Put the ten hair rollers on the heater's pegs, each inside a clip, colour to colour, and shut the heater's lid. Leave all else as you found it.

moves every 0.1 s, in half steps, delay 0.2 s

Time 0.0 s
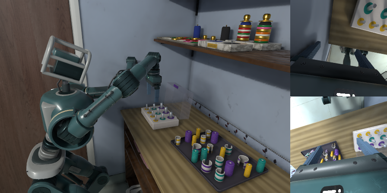C522 R512598490500600500468500595110e484557422 L475622591500600499532499405110e466599524

hold
R500496500 L500496500
R500484500e500484500 L500484500e500484500
R500468500e500466500 L500468500e500466500
R500454500e500456500 L500454500e500456500
R500446500e499454502 L500446500e499452502
R500448500e499454502 L500448500e499452502
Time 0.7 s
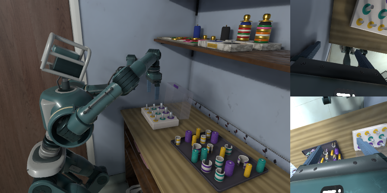C522 R512593490500600500468500595110e484553422 L475617591500600499532499405110e466595524

R500454500e499456502 L500454500e500454500
R500458500e500458500 L500458500e500458500
R500458500e500458500 L500458500e500458500
R500460500e500458500 L500460500e500460500
R500464500e501460498 L500464500e501462498
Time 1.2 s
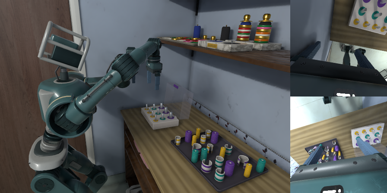C522 R512579490500600500468500595110e484541422 L475604591500600499532499405110e466583524

R500474500e503462497 L500474500e501466496
R500488500 L500488500
hold
hold
hold
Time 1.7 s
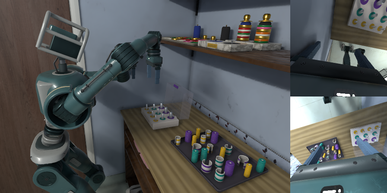C522 R511573490500600500468500595110e484531422 L475597591500600499532499405110e466574524

hold
R500498500
B502496500
B506489500
B511481500
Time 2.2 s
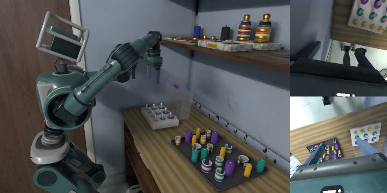C522 R512572490500600500468500595110e484532422 L475597591500600499532499405110e466574524

B515475501
B517471501
B518469501
B517469500
B516472500
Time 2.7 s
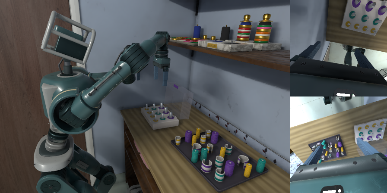C522 R522572481500600500468500595110e493532414 L485597582500600499533499405110e475574516

B513477500
B509484501
B504493501
hold
hold
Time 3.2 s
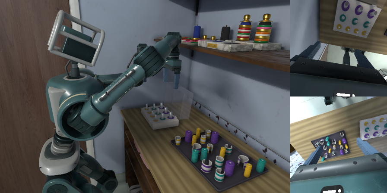C522 R533573471500600500468500595110e505532404 L496597573500600500533500406110e487574506

hold
hold
hold
hold
L489496506505496504500
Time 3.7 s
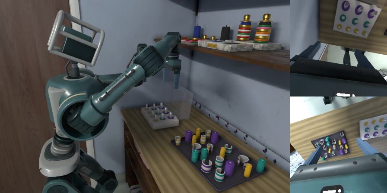C522 R533572472500600500468500595110e505532404 L496597573500600499533499406110e487574506

L477490510510492508500
L459482516515488512500
L447474520519484516500
L441468518525480518500
L441464513527478519500
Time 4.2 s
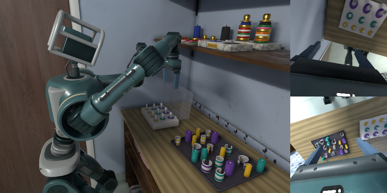C522 R533572472500600500468500595110e505532404 L489594576493599508539510408110e487575505

L441462507527480519500e502524501
L441460503525480518500e502530501
L443458497525480518500e502532501
L445456492527480519500e501530498
L448456484527478519500e500530496
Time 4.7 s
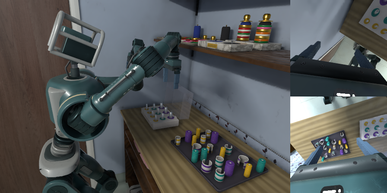C522 R533572472500600500468500595110e505532404 L473584578473592528551538423110e488580504

L451456477528478517500e499532497
L453454471528480517500e498536499
L456456464528480517500e497544507
L458456458528480515500e495548517
L462458453529482514500e494548521
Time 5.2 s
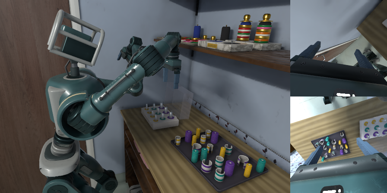C522 R533573472500600500468500595110e506531403 L460572573452576543555564447110e488589504

L464462445529482514500e492548514
L466466439529482514500e491546518
L469470436530482512500e490542509
L473476438529484509500e489538511
L481484450521488506500e490530520
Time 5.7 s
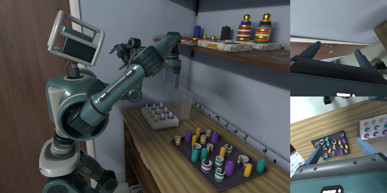C522 R533572472500600500468500595110e505532404 L450561558436556553552582477110e486601508

L487492467513492505500e493520517
L493496484507496503500
hold
hold
hold
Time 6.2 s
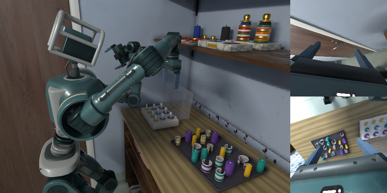C522 R533572472500600500468500595110e505532404 L446558548429544556549587494110e484608511

hold
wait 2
R504502495500504500500
R511504489502508501500
R518506481504514501500
R523510475506520500500e515514467
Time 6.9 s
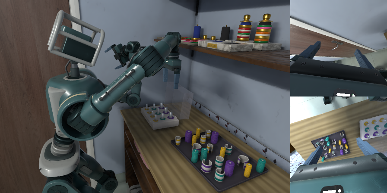C522 R533573471500600500469500595110e505532403 L446558549429544555549587494110e484608511

R528514466508526501500e519520458
R534518457509530504500e517524451
R539522449509536504500e516528444
R542528443509542504500e514532437
R543532435511548504500e512536430
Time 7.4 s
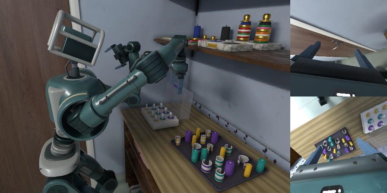C522 R540576464499600506489494599110e509536394 L446558549429544555550587494110e484608511

R544538427513552505500e509542422
R542542420513554505500e504548418
R540548415512558507500e497554415
R535552411514562508500e489558412
R531558405513566510500e481560411
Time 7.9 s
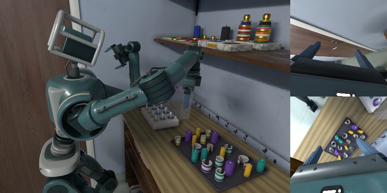C522 R551585445500598517534483593110e512546374 L446558549429544555550587494110e484608511

R523560402513568510500e470562411
R518562400513570510500e461564414
R510562397513570510500e452562419
R502564396513570511500e441562421
R494562399513570511500e435556430
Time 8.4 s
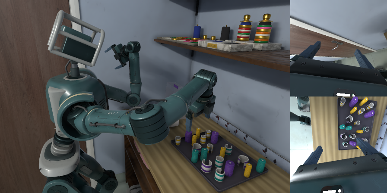C522 R559601419507596528582479552110e505563350 L446558549429544555549587494110e484608511

R487560401513570510500e429554436
R480558402512568509500e422552442
R474554406512566509500
R471548414512562509500
R467544419510560508500 L500500500
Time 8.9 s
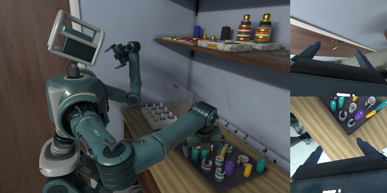C522 R557618392518593532598485488110e486578331 L446558548429544555549587494110e484608511

R465540424509556506500
R463534430507552505500
R465528437507548505500
R465524446507542503500
R469518453506536502500e438508493
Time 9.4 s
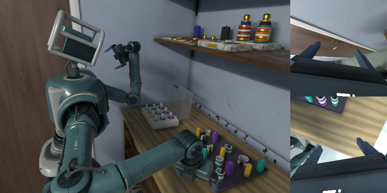C522 R548629370530591528578494437110e464588323 L446558548429544555549587494110e484608511

R472516461504530501500e452500496
R477512470504526501500
R481508478504520501500
R487504484502512501500
R492504493500506500500
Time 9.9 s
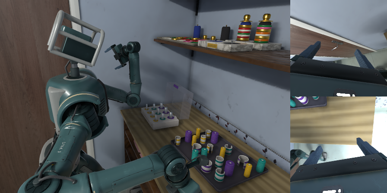C522 R539634358536591521553499415110e449590321 L446558548429544555549587494110e484608511

hold
hold
hold
B500500503
B500500511
B500500522
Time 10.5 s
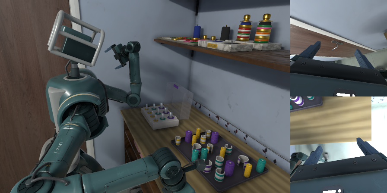C522 R537635356538590520547500412110e446591321 L446558548429544555549587494110e484608510

B500500532
B500500541
B501500550
B501500558
B501499565
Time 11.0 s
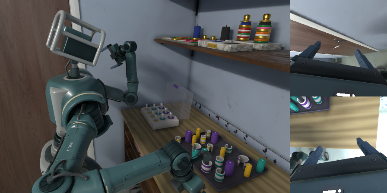C522 R546635367536591523555500417110e458591324 L437558551425544549550587499110e478608516

B500499571
B500500575
B501500578
B501499580
B501499580
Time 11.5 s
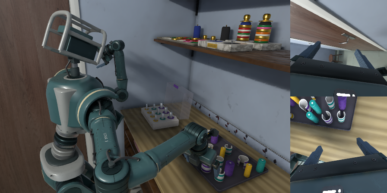C522 R562635402529591531574500433110e488591338 L411558552415544528549587511110e460608529

B501500579
B501500577
B500500573
B500499568
B501499562
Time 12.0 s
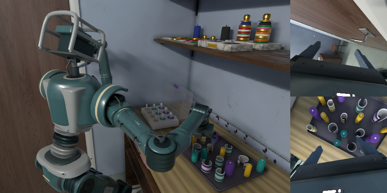C522 R570635447518591538591500458110e518591364 L381558546410544502543587525110e434608538

B501500555
B500500547
B500500538
B500500528
B500500518
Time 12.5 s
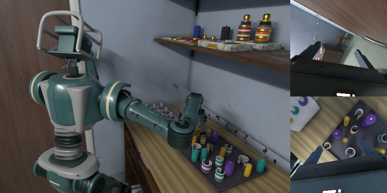C522 R567635481509591541598500479110e534591389 L361558535412544482537587534110e414608540

hold
hold
hold
hold
hold
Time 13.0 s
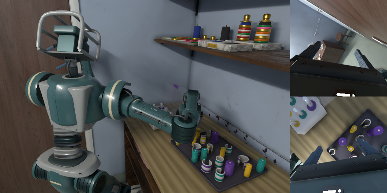C522 R565635489507591542599500485110e538591395 L356558532413544477535587536110e409608539

R503510503500500500460
R507520505500500500460
R506524507499500502460
R506526507500500500460
R508526507500500500463
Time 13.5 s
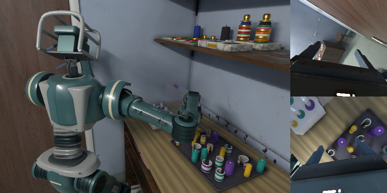C522 R566638490507591542599500485096e538590396 L356558532413544477534587536110e409608539

R508526507
R508526507
R506528507
R504526506
R503528503
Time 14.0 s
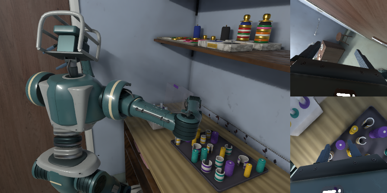C522 R568645492506591542599500485054e540589398 L356558532413544477534587536110e409608539

R502534501e502506505
R500538500500500500493
R500534500
R501528498
R500514500
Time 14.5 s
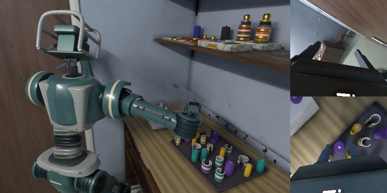C522 R568654493506591542599500485048e541590400 L356558532413544477534587536110e409608539

R500504500
hold
R500500500500500500487
hold
R500502500
hold
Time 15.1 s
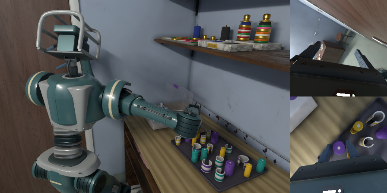C522 R568656493506591542599500485044e542589401 L356558532413544477534587536110e409608539

hold
R500502500500500500496
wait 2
R500486500
R500466500
R500442500
R499424504
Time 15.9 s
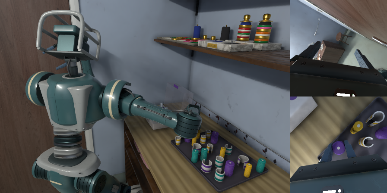C522 R568656493506591542599500485037e542589400 L356558532413544477534587536110e409608539

R492410516500502500500e503502503
R484406530500506500500e512502518
R469422552500514500500e525494540
R456442573500522500500e537486566
R449466587500526500500
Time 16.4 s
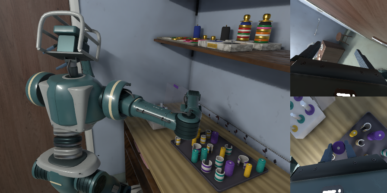C522 R566635496507591542599500483037e542589401 L356558532413544477534587536110e409608539

R445482590500530500500
R447494591499534502500
R447500593499534502500
R450500594500534500500
R455500594500534500500
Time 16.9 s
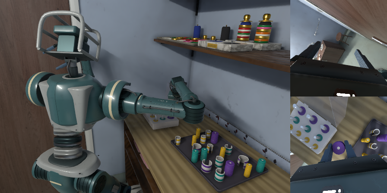C522 R553626518518591538591500459037e552583423 L356558532413544477534587536110e409608539

R458500597502534501500
R459500600502534501500e484478629
R461500599501532498500e472478627
R463500599501532498500e460482624
R463500599500532500500e449490620
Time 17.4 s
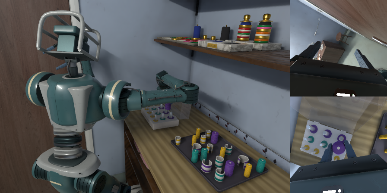C522 R541626544528591531574500432037e553577458 L356558532413544477534587536110e409608539

R465500600500530500500e438492615
R468500597503524499500
R473498590503516499500
R479498569
R486500546500502500500
